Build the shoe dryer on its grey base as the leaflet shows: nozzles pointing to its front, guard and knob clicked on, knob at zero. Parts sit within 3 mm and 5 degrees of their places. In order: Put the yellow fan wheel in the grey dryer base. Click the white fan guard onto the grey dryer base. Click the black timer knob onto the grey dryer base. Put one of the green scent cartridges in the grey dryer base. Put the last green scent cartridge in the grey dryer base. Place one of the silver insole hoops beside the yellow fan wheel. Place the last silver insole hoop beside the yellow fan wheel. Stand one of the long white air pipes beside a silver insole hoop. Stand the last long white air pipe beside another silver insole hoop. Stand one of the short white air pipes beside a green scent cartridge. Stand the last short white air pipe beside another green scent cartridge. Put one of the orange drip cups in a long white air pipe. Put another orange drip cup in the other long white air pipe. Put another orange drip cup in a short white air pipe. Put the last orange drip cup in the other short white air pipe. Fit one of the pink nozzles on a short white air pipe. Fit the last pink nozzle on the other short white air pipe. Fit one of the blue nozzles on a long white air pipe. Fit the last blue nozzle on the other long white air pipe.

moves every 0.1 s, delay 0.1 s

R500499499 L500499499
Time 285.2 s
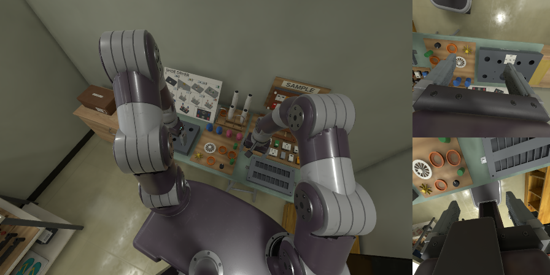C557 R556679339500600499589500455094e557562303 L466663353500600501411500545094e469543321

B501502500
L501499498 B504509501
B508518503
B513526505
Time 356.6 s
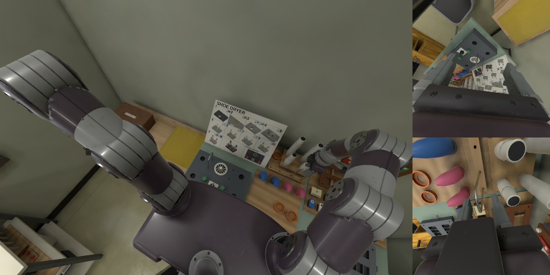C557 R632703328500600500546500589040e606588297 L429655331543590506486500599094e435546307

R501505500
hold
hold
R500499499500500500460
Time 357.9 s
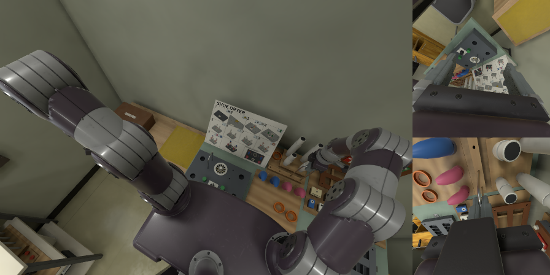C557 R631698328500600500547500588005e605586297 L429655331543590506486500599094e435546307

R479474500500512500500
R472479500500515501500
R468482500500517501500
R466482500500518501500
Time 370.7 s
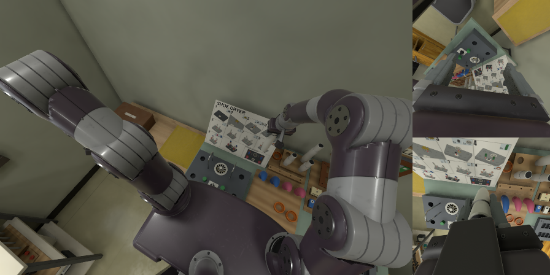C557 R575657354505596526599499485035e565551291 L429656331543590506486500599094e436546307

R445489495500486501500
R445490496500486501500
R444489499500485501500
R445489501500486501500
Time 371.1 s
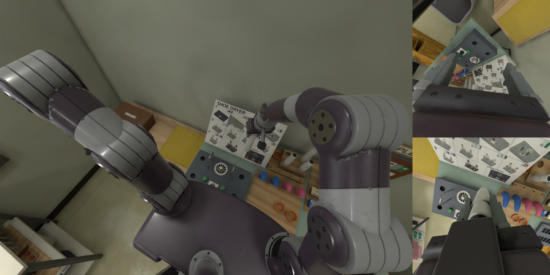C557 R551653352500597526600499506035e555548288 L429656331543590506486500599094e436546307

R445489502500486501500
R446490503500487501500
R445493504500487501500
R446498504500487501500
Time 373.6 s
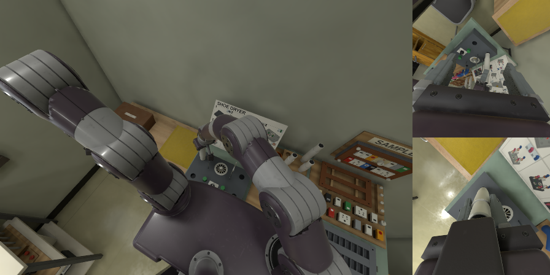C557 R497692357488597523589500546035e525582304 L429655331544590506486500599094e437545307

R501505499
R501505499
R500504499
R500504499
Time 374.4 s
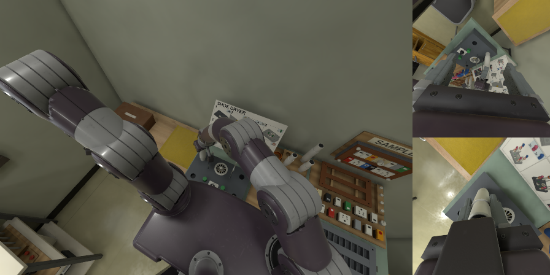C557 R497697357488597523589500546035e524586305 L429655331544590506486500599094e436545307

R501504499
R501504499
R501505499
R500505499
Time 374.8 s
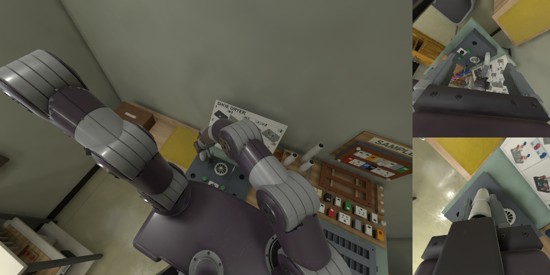C557 R497699357488597523589500546035e524588306 L429655331544590506486500599094e436545307

R500505499
R501504499
R501499499
hold
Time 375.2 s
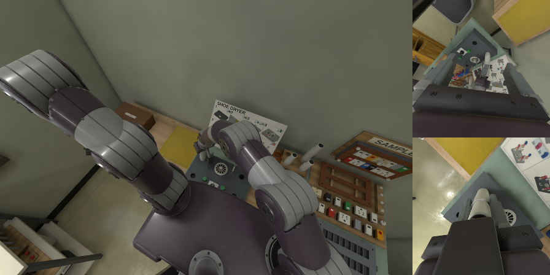C557 R497701357488597523589500547035e524589307 L429655331544590506486500599094e436546307

hold
hold
hold
hold
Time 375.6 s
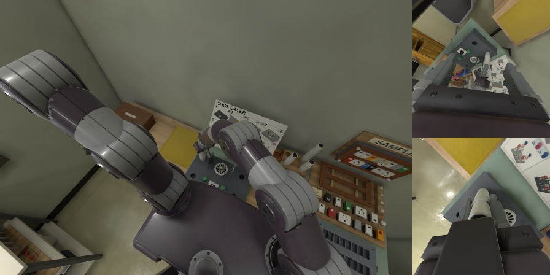C557 R497700357488597523589500547035e524589306 L429656331544590506486500599094e437545307

R501499499500500500525
hold
hold
hold
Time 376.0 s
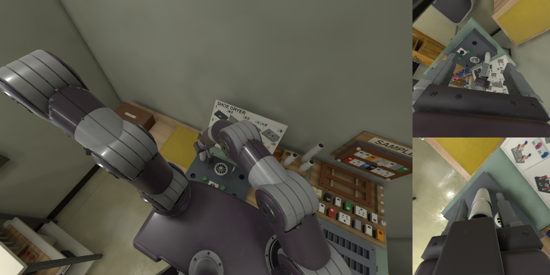C557 R497700357488597523589500546060e524589306 L429655331544590506486500599094e436545307

hold
hold
hold
R500485499
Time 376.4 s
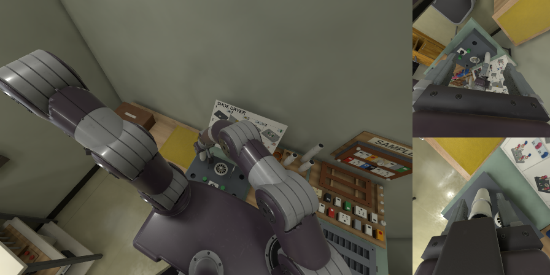C557 R497700357488597523589500546060e524589306 L429655331544590506486500599094e436545307

R501470499
R502460499
R504457498
R512463498499502500500
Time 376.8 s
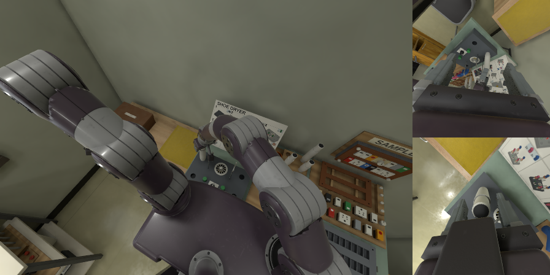C557 R497690357488596524589500547060e525580303 L429656331544590506486500599094e437545307

R523474499499505500500
R537485499500508500500
R549493498500510500500
R555498498499511499500
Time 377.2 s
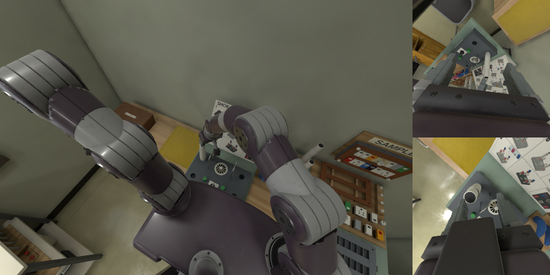C557 R507678357489596524592500540060e532569301 L429655331544590506486500599094e437546307

R556501498499512499500
R557502498500513500500
R558502498500514500500
R557501497500514499500
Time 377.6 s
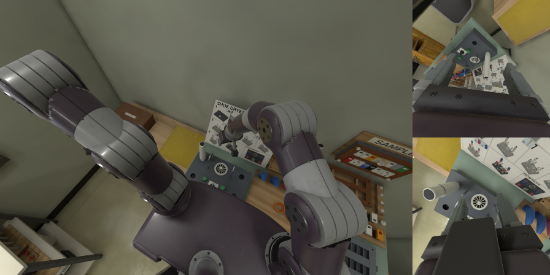C557 R530678356493596526597501524060e544566301 L429655331544590506486500599094e436546307

R557501497500514499500
R557502498500514499500
R558502498500514499500
R558502497500514499500
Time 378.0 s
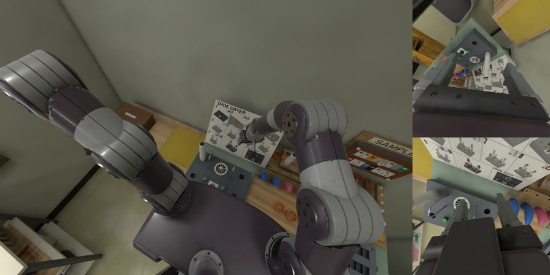C557 R555679355499596526600500503060e557565302 L429655331544590506486500599094e436546307

R559502496500515500500
R558501497500514500500
R558501497500514499500
R558501497500514499500
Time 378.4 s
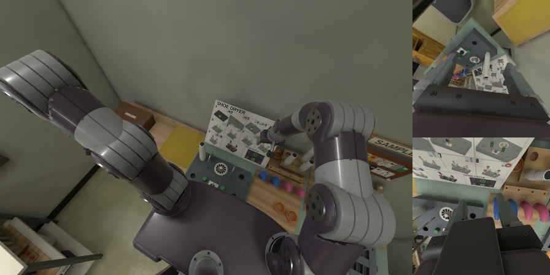C557 R579679355504597526598501482060e570566301 L429655331544590506486500599094e436546307

R557501496500513499500
R557501497500513499500
R558501496500513499500
R558501496500512499500
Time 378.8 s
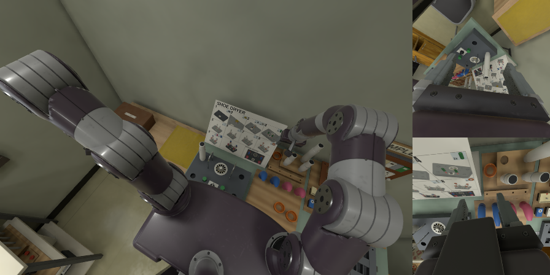C557 R603680354509597524593501463060e582569300 L429655331544590506486500599094e436546307

R557501497500512499500
R557501497500511499500
R557502496500511499500
R552503497500510499500
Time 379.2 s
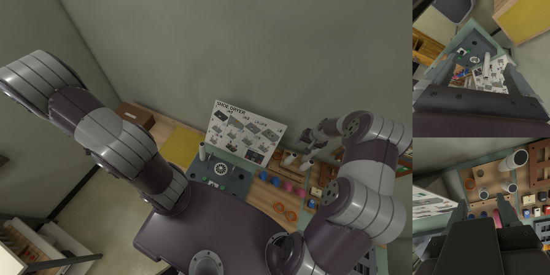C557 R628681353513597522585500447060e595575299 L429655331544590506486500599094e436546307

R547505498500508499500
R533510499501505499500
R520514500501503499500
R509509500
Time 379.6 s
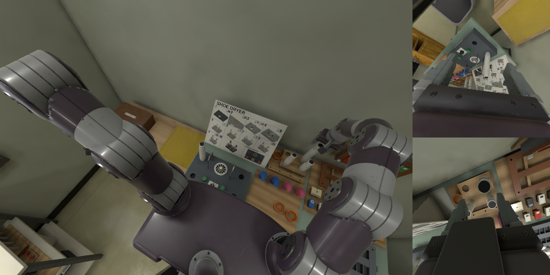C557 R647684353516597520578500438060e604585298 L429655331544590506486500599094e435546307

R503502500
hold
R500500499500500500500
hold
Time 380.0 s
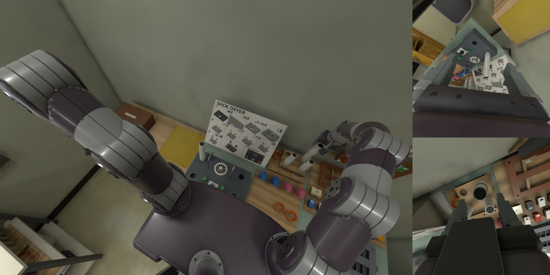C557 R649686353517597520577500437060e605588299 L429655331544590506486500599094e435546307

hold
R502508501
R504518504
R505525505
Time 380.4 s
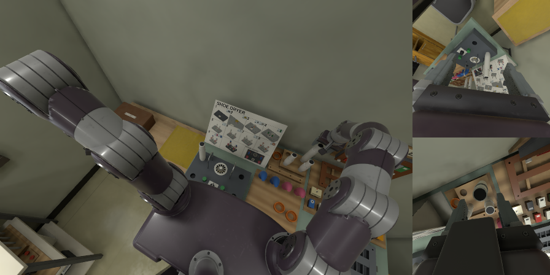C557 R650688354516597520577500437060e606590299 L429655331544590506486500599094e435546307

R505527505
R504526504
R503522503
R503516503
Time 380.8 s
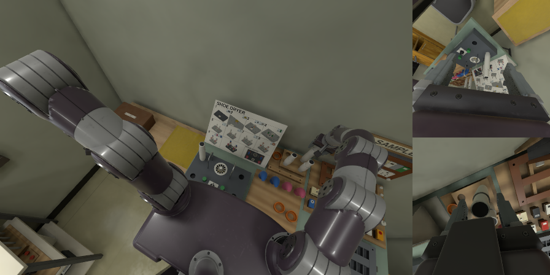C557 R651700356516597519577500437060e607603301 L429655331543590506486500599094e435546307

R502512501
R501506500
hold
R500500499
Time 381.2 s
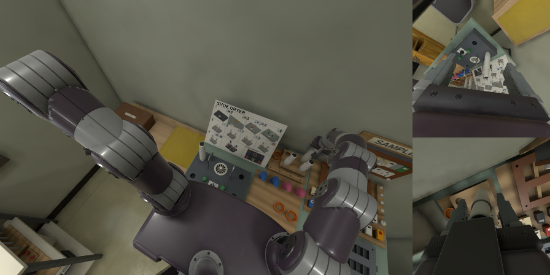C557 R652705357516597520577500437060e607610301 L429655331543590506486500599094e435546307

R500499499500500500460
R500499499500500500460
R500499499500500500460
R500500499500500500490
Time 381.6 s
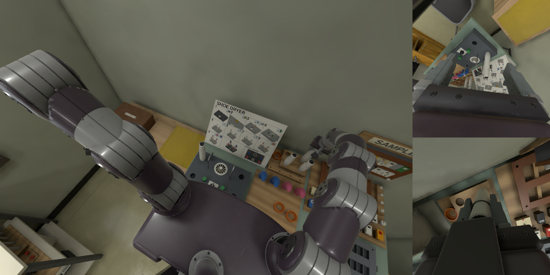C557 R652705357516597520577500437035e607610301 L429655331544590506486500599094e435546307

R500500499500500500490
R500500498501500500490
hold
R500500499500500500500
hold
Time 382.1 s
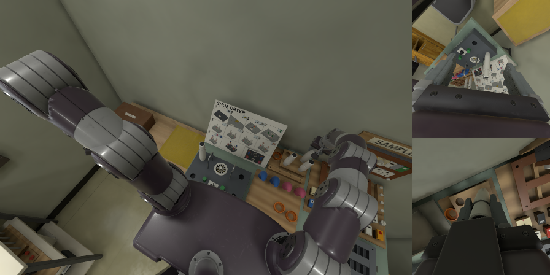C557 R653705357517596521577500437035e608609301 L429655331544590506486500599094e436546307

hold
hold
R500486499
R500471499
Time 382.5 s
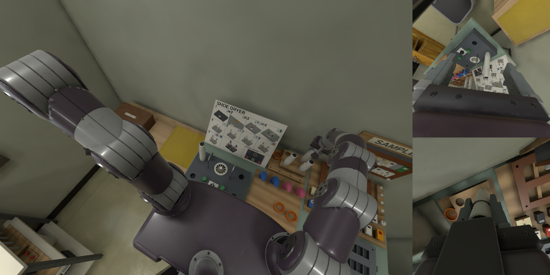C557 R653705357517597520577500437035e607610301 L429655331544590506486500599094e435546307

R497457498
R492451496500499500500
R485449495500498501500
R478451492499497501500
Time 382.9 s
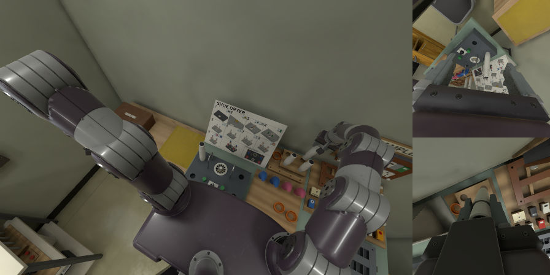C557 R651690357517596521578500437035e606594300 L429655331543590506486500599094e435546307

R471455490499496501500
R466459490499496501500
R461466488499495501500
R456474486499494500500
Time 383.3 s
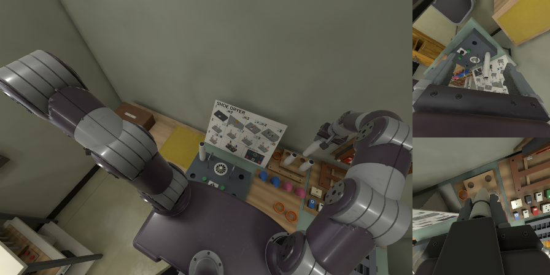C557 R639670353516596522581500441035e598572296 L429655331543590506486500599094e435546307

R453483485500493500500
R451491485500492501500
R450499485499491501500
R450506484499490501500
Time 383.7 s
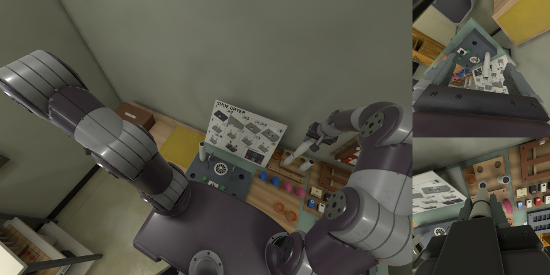C557 R619663347514596523587500450035e587559291 L429656331544590506486500599094e436546307

R450511484500490501500
R450514485500490501500
R451516485500489501500
R451519485500488501500
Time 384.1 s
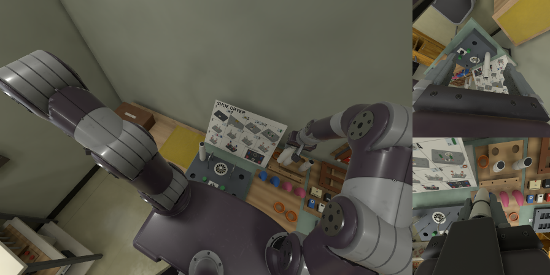C557 R597667341510596524593499463035e577555289 L429655331543590506486500599094e436546307

R452519485500488501500
R452520485500487501500
R450520486500486500500e477506514 Le501500500
R450519486500486500500e475507518 Le501500500
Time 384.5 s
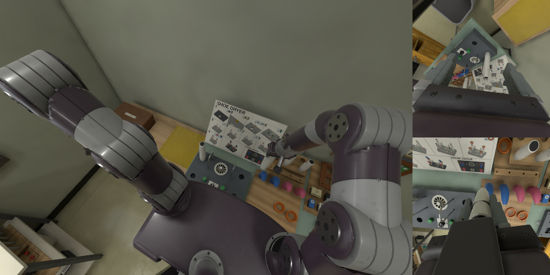C557 R577676335505597526598500481035e568557291 L429656331543590506486500599094e436546307

R452520487500486501500
R457521488500487501500
R471521491500491501500
R485520494500495501500
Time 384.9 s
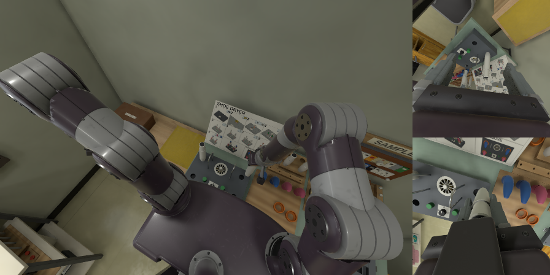C557 R557686329501597526600499501035e558562297 L429656331544590506486500599094e436547307

R494512498
hold
hold
hold
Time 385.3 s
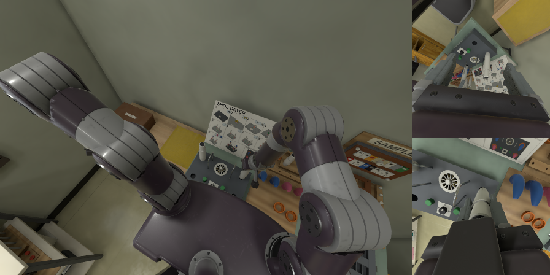C557 R553691328499597526600500505035e555567300 L429656331543590506486500599094e436547307

hold
R500501499
R499502500
R499503500
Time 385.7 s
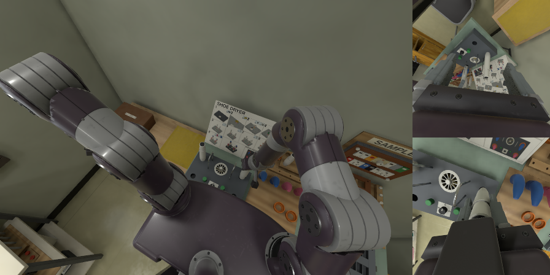C557 R553692328499597526600500505035e555567300 L429656331544590506486500599094e436547307

R500503500
R501504499
R501505499
R501505499
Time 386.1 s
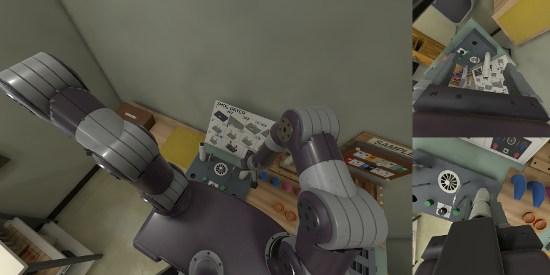C557 R553694329499597526600500505035e555569301 L429656331544590506486500599094e436547307

R501505499
R501505499
R500505499
R500504499
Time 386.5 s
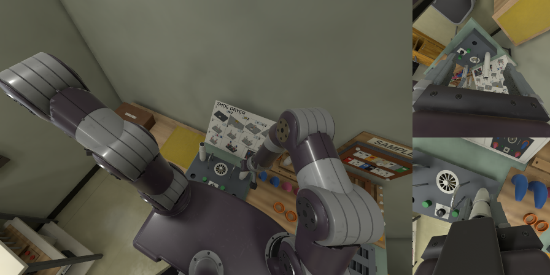C557 R553696328499597526600500505035e555572303 L429656331544590506486500599094e436547307

R501504499
R501505499
R501505499
R500505499
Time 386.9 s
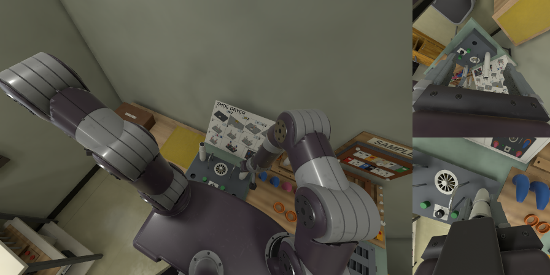C557 R553699329499597526600500505035e555574304 L429656331544590506486500599094e436547307

R500505499
R501505499
R501505499
hold
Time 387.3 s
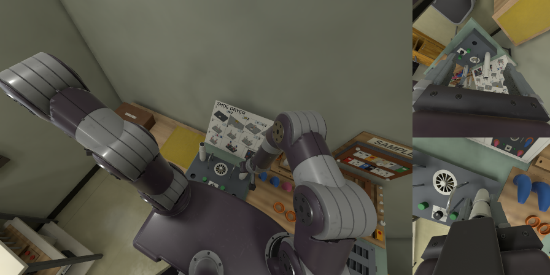C557 R553701329499597526600500505035e554576305 L429656331544590506486500599094e436547307

R501499499
hold
hold
hold
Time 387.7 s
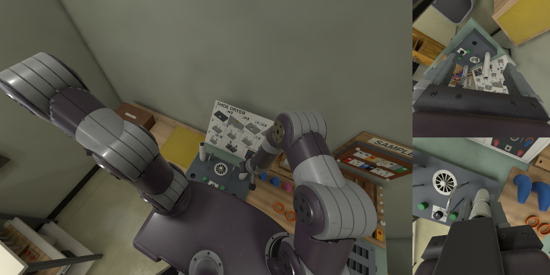C557 R553701329499597526600500505035e555576305 L429656331544590506486500599094e436547307

hold
hold
R500500499500500500517
hold
hold
